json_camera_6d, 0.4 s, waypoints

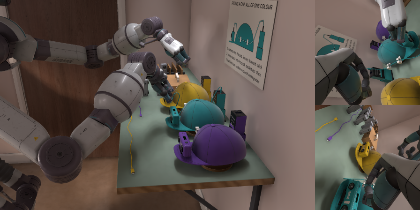R 63 -22 1165, 56 78 28, 11 -41 91, 0, tips 24 43 133, 27 70 136, 8 56 79. L 130 -188 1294, 53 71 46, -46 -21 86, 0, tips 23 -49 133, 29 -66 135, 9 -55 86. Base. Camera 573, 0 -92 -39
{"right": {"position": [0.063, -0.022, 1.165], "rotation": [-0.818, 0.479, 0.318, 0.112, -0.409, 0.906], "gripper": 0.000, "thumb": [0.024, 0.043, 0.133], "index": [0.027, 0.070, 0.136], "middle": [0.008, 0.056, 0.079]}, "left": {"position": [0.130, -0.188, 1.294], "rotation": [-0.708, 0.673, -0.213, -0.461, -0.213, 0.862], "gripper": 0.000, "thumb": [0.023, -0.049, 0.133], "index": [0.029, -0.066, 0.135], "middle": [0.009, -0.055, 0.086]}, "base": [0.000, 0.000, 0.000]}

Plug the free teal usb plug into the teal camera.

{"right": {"position": [0.059, -0.025, 1.167], "rotation": [-0.622, 0.695, 0.360, 0.113, -0.375, 0.920], "gripper": 0.000, "thumb": [0.025, 0.050, 0.130], "index": [0.028, 0.064, 0.132], "middle": [0.008, 0.055, 0.079]}, "left": {"position": [0.130, -0.188, 1.294], "rotation": [-0.708, 0.673, -0.213, -0.461, -0.213, 0.861], "gripper": 0.000, "thumb": [0.024, -0.051, 0.132], "index": [0.028, -0.065, 0.135], "middle": [0.009, -0.054, 0.085]}, "base": [0.000, 0.000, 0.000]}
